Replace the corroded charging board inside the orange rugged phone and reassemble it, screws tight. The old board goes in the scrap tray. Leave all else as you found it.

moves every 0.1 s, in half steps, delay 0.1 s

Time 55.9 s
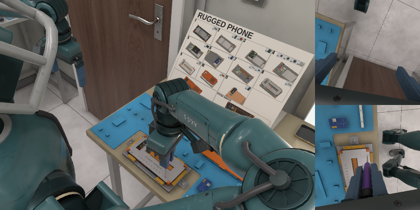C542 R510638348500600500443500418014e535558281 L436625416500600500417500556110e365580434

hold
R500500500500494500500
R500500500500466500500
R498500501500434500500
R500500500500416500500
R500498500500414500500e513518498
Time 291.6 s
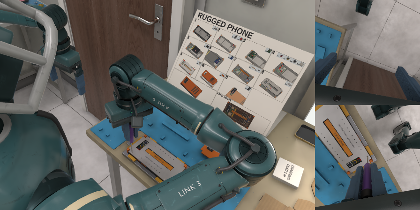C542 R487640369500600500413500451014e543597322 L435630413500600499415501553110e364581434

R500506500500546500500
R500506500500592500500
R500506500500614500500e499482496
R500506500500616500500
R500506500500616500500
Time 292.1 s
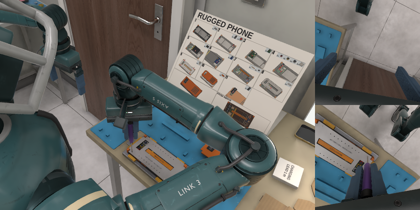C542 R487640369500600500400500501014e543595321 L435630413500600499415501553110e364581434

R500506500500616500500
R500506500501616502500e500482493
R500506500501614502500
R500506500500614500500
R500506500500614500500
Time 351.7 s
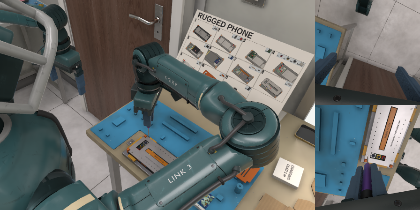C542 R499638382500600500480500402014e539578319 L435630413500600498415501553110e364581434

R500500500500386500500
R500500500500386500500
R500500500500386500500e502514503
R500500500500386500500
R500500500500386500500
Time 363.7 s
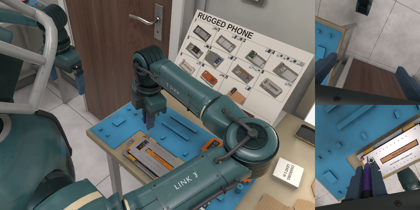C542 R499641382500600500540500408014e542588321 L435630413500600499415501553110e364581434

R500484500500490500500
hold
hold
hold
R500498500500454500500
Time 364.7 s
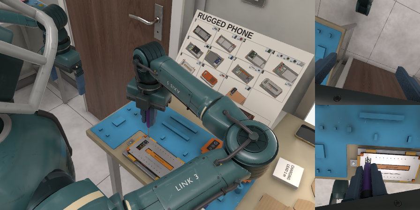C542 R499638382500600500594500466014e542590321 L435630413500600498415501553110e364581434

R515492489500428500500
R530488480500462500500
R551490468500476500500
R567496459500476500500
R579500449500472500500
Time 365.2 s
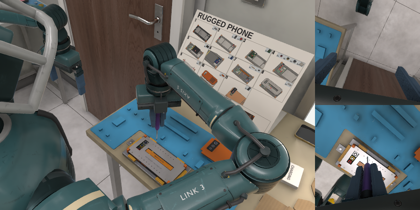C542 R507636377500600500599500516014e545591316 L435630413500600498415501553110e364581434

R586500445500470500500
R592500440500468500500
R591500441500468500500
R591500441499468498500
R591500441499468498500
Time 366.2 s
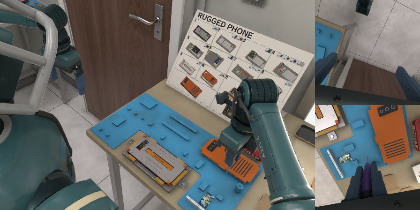C542 R553636346500600500575500567014e551599275 L435630413500600498415501553110e364581434

R537508476500486500500
R517510490499492498500
R506510498
hold
hold
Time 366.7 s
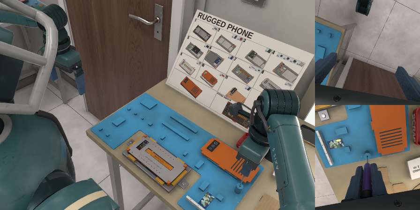C542 R560638342500600499568501573014e550600270 L435630413500600498415501553110e364581434

hold
R500504500
R500506500
R499510498
R499510498
R502508499
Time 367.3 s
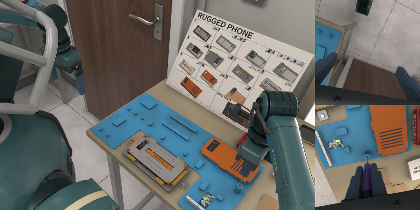C542 R560639342500600500568500573014e550601270 L435630413500600498415501553110e364581434

hold
hold
hold
R500500500500500500500
R500494500
R500492500
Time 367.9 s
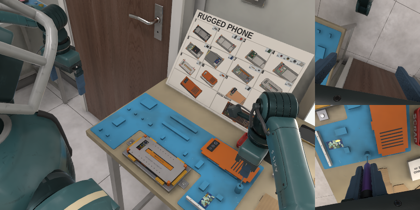C542 R560640342500600500568500573014e550601269 L435630413500600498415501553110e364581434

hold
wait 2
R500502500
R502504499
R502508499
R502510499
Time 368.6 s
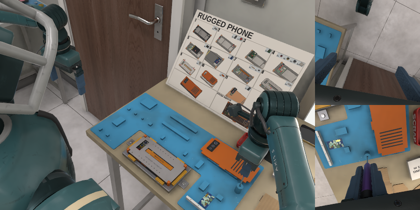C542 R560639342500600500568500573014e550601269 L435630413500600498415501553110e364581434

R499508498
hold
hold
hold
R500516500
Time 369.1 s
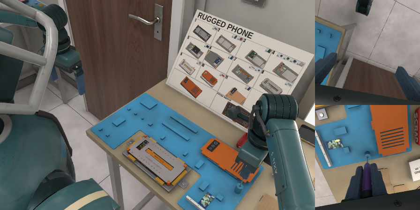C542 R560641342500600500568500573014e550601269 L435630413500600498415501553110e364581434

R500532500
R500530500
R500518500500500500520
hold
R500502500
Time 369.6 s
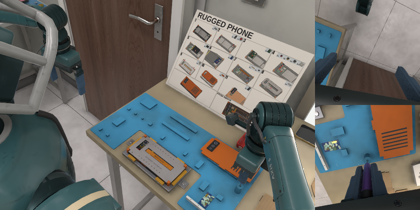C542 R560646342500600500568500573019e550603268 L435630413500600498415501553110e364581434

hold
hold
hold
R498500501
R490500510
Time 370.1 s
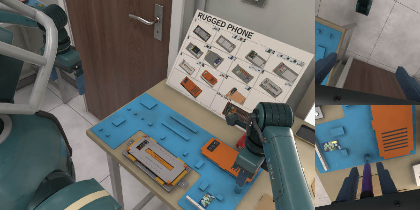C542 R560646342500600500568500573034e550603268 L435630413500600498415501553110e364581434

R480500520
R465500533
R456502545
R473508554
R498512558500500500540
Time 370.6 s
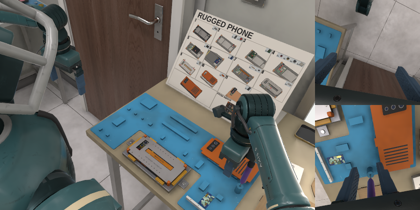C542 R553646348500600500568500573034e551603274 L435630413500600499415501553110e364581434

R514514557500500500540
R518510551500500500540e502494553
R523508548500500500540
R526512543503500500540
R519528526
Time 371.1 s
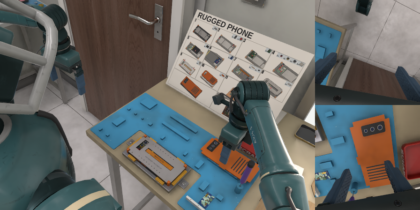C542 R557650364499600499568501573067e552603288 L435630413500600499415501553110e364581434

R509538513
R504528505
hold
hold
hold
R500518500
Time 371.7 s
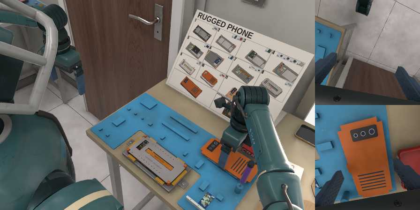C542 R559656366499600500568500573093e552605291 L435630413500600499415501553110e364581434

R501534502499502498500
R501532502
R500516500
R500504500
hold
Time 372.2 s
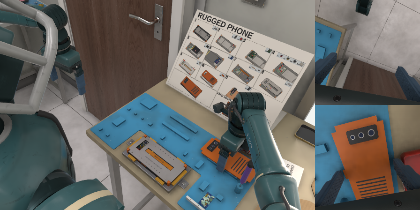C542 R559661366500600500569500573093e552607292 L435630413500600498415501553110e364581434

R500500500500500500494
hold
R500500500500500500494
hold
R500500500500500500494
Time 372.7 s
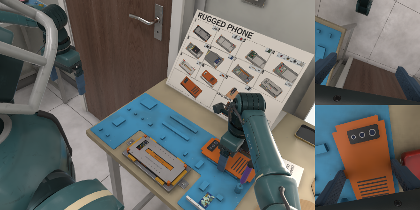C542 R559661366500600500569500573084e552607292 L435630413500600498415501553110e364581434

hold
R500498500500500500494
R500484500
R498466501
R489458508
R474464519
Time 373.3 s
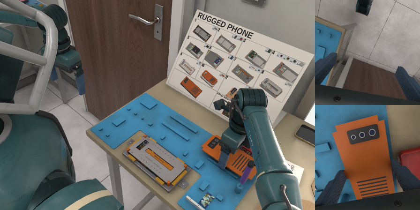C542 R559656367500600500569500573084e552606292 L435630413500600498415501553110e364581434

R456480532
R443492537
R429500525
R420500506
R410500489500498503500
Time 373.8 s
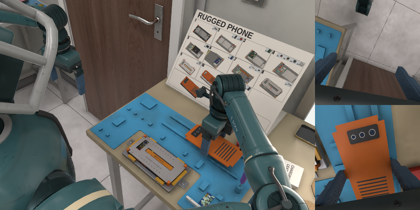C542 R545653373500600500569500573084e551604299 L435630413500600498415501553110e364581434

R400502479e500494497
R396502472
R393500472
R396500472
R405502475
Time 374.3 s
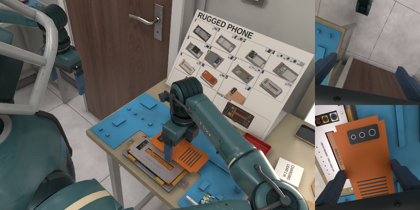C542 R518653368500600500568500573084e551603300 L435630413500600498415501553110e364581434

R428508483
R456514490
R479512495
R493504498
hold
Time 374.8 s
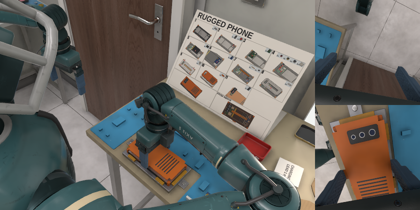C542 R504655364499600500568501573084e550604305 L435630413500600498415501553110e364581434

hold
R503504500499500498500
R503508500
R500510500
R500510500
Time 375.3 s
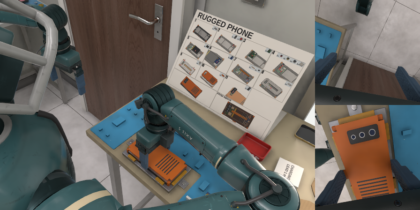C542 R504656364500600499568501573084e550605305 L435630413500600498415501553110e364581434

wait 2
R500502500
hold
R500502500500500500510
R500502500500500500508
hold
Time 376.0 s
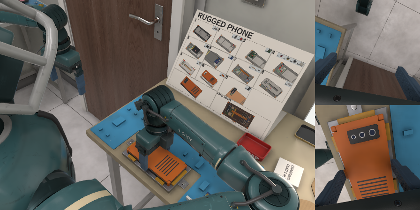C542 R504657364500600499568501573090e550605305 L435630413500600498415501553110e364581434

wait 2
R500492500
R500486500500500500464
hold
R500496500
hold
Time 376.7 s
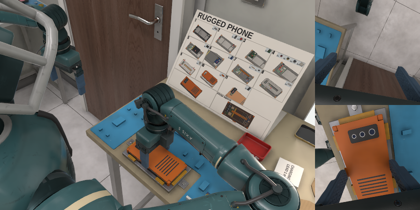C542 R504655364500600499568501573074e550604305 L435630413500600498415501553110e364581434

hold
hold
R500502500
R501510502
R501518502
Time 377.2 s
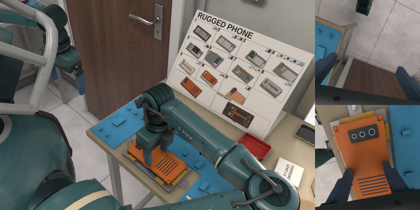C542 R504655364500600499568501573056e550604305 L435630413500600498415501553110e364581434

R500522500
R500526500
R500526500
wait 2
R500512500
R500500500
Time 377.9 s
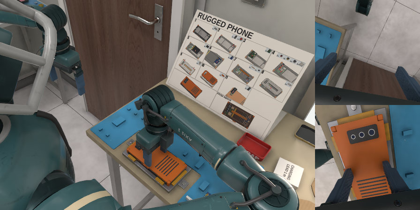C542 R504657364500600500568500573056e550605305 L435630412501600499415501553110e364581434

R500486500
R502476499500498500500
R510480493500494500500
R521492485500488500500
R536498471500480500500
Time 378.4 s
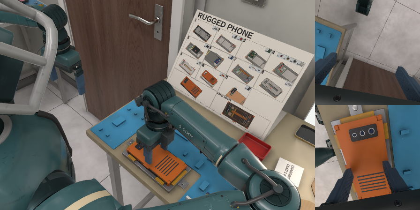C542 R505653364500600499567501574056e550604305 L435630413500600498415501553110e364581434

R549500459500472500460
R559500455500468500460
R560500454500466500461e505500422
R562500452500466500500e501498417
R561500451500466500500
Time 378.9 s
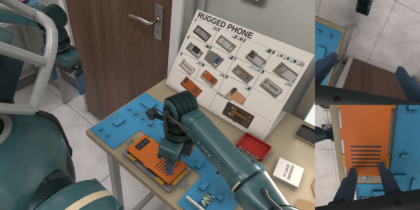C542 R518653354500600499546501589035e552605288 L435630413500600498415501553110e364581434

R561500451500466500500
R560500454500466500500
R557504456500466500500
R552510459499468498500
R544524465499468498500
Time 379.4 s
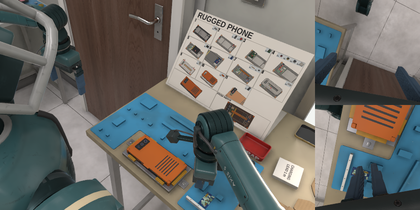C542 R534653341499600500517500599014e550606268 L435630413500600498415501553110e364581434

R534534472500464500500
R519526486500438500500
R506510495500410500500
R500500500500396497500e502492499
R500500500499398498500
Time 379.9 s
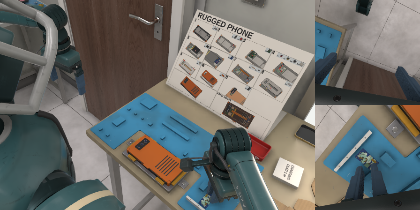C542 R541658335499600500468500595014e548608261 L435630413500600498415501553110e364581434

R500498500500434500500
hold
hold
hold
R500512503500498500500
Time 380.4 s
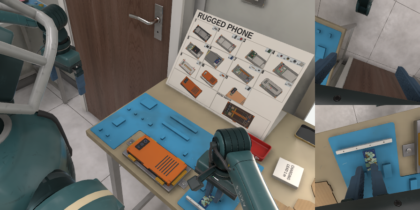C542 R541658335500600500427500568014e548607260 L435630413500600498415501553110e364581434

R500522503500496500500
R500520500
R500512500
hold
hold
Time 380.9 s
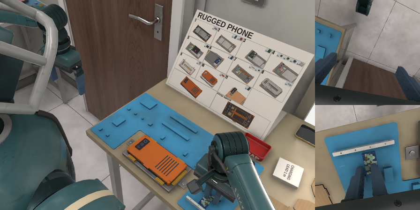C542 R541662335500600500426500567014e548608261 L435630413500600498415501553110e364581434

R500500500500500500495
hold
R500500500500500500496
R500500500500500500497
hold
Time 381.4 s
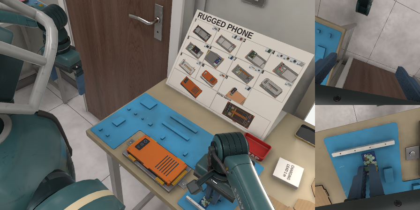C542 R541662335499600500426500567008e548608261 L435630413500600498415501553110e364581434

hold
R500498500
R500484500
R498468501
R493454508500506500500
R483448517500510500500
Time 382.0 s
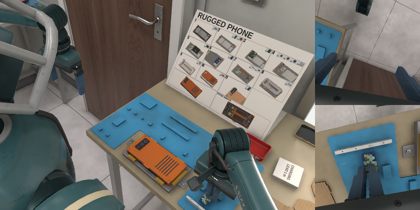C542 R540658336500600500426500567007e548607261 L435630413500600498415501553110e364581434

R472464533500512500500
R467484546500514500500
R488496558500514500500
R517498564500514500500
R543500575500516500500
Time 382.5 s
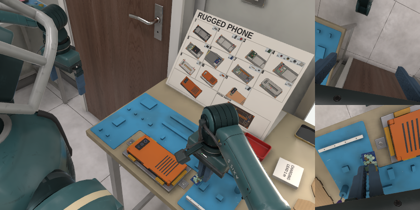C542 R536651347500600500435500576007e551605272 L435630413500600499415501553110e364581434

R557502582500516500500e505494575
R562500581500516500500e501490573
R566498580502516499500
R568500569502516499500
R575500559502516499500
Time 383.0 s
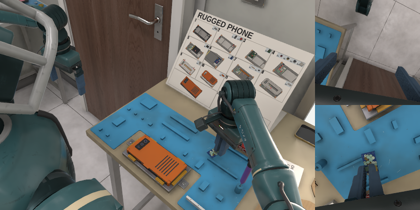C542 R551651368499600499447500585007e552604291 L435630413500600499415501553110e364581434

R585500545502516499500
R594500533502516499500
R598500525502516499500
R594500523502514499500
R572502517500512497500
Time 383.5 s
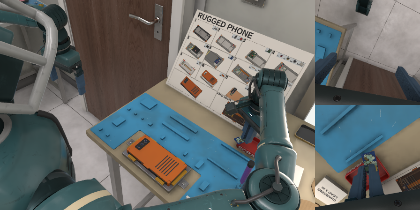C542 R574651377499600500460500592007e550604306 L435630413500600499415501553110e364581434

R544504510500508497500
R524502505
hold
hold
hold
R499528496500504500500
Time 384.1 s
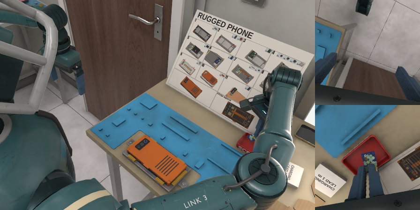C542 R583652380500600500464500593007e547603314 L435630413500600499415501553110e364581434

R500552493500506500500
R501552494
R500532500
R500518500
R500512500
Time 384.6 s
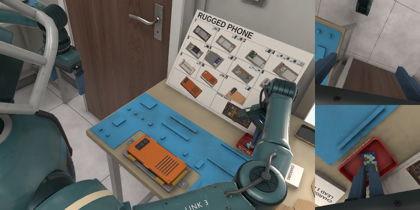C542 R583661379500600500467500594007e548607312 L435630413500600498415501553110e364581434

hold
hold
hold
R500500500500500500508
hold
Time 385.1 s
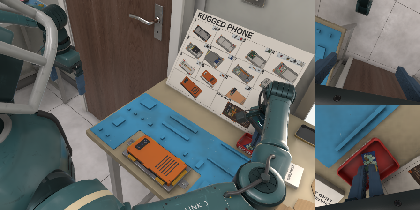C542 R583662379500600500467500594007e548608312 L435630413500600498415501553110e364581434

hold
hold
R500486500
R500462500
R495440494
R485428483
